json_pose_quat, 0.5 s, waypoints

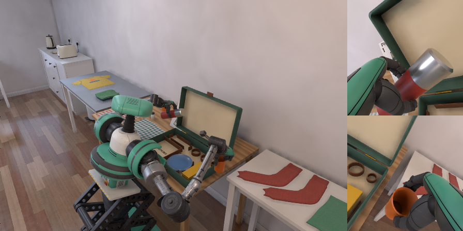R 419 -402 183, 1 18 -98, 100 1 1, 52, tips 15 13 124, 24 80 125, 6 79 125, -10 43 56, -22 42 51. L 530 126 222, 31 -5 -95, -90 -32 -28, 49, tips 16 -14 124, 24 -78 125, 6 -79 125, -10 -43 56, -22 -42 51. Base. Camera -393 -1003 973, 56 68 -47, 77 -64 -1
{"right": {"position": [0.419, -0.402, 0.183], "rotation": [0.060, -0.702, -0.707, -0.066], "gripper": 0.052, "thumb": [0.015, 0.013, 0.124], "index": [0.024, 0.080, 0.125], "middle": [0.006, 0.079, 0.125], "ring": [-0.010, 0.043, 0.056], "little": [-0.022, 0.042, 0.051]}, "left": {"position": [0.530, 0.126, 0.222], "rotation": [0.074, -0.799, 0.580, -0.143], "gripper": 0.049, "thumb": [0.016, -0.014, 0.124], "index": [0.024, -0.078, 0.125], "middle": [0.006, -0.079, 0.125], "ring": [-0.010, -0.043, 0.056], "little": [-0.022, -0.042, 0.051]}, "base": [0.000, 0.000, 0.000]}

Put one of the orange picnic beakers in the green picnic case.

{"right": {"position": [0.419, -0.402, 0.184], "gripper": 0.036, "thumb": [0.016, 0.033, 0.121], "index": [0.022, 0.070, 0.124], "middle": [0.007, 0.070, 0.123], "little": [-0.021, 0.042, 0.051]}, "left": {"position": [0.533, 0.060, 0.130], "rotation": [0.115, -0.730, 0.674, 0.002], "gripper": 0.034, "thumb": [0.017, -0.044, 0.117], "index": [0.023, -0.063, 0.123], "middle": [0.006, -0.065, 0.122], "ring": [-0.010, -0.042, 0.057], "little": [-0.021, -0.042, 0.051]}}
